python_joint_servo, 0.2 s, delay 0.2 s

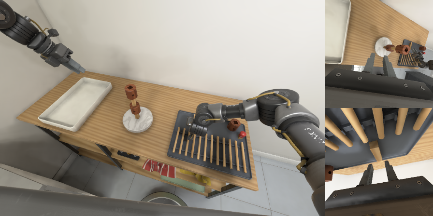R joints 75 16 -116 94 -56 -61 -5, 593 -161 70, 69 -13 -71, 19 98 0, 33. L joints 125 56 -123 85 -62 29 117, 593 426 393, 27 -36 -89, -19 -93 32, 24. Torso joints 856. Base. Camera 127 7 728, 64 6 -77, 9 -100 0
right.servo_j([1.303, 0.284, -2.028, 1.634, -0.984, -1.073, -0.092])
right.gripper.move(0.033)
left.servo_j([2.177, 0.982, -2.145, 1.492, -1.074, 0.512, 2.044])
left.gripper.move(0.024)
torso.move(0.856)
base.move(0.000, 0.000, 0.000)

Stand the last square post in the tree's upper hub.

right.servo_j([1.261, 0.251, -2.123, 1.541, -0.793, -1.061, -0.191])
left.servo_j([2.177, 0.983, -2.145, 1.493, -1.074, 0.512, 2.044])
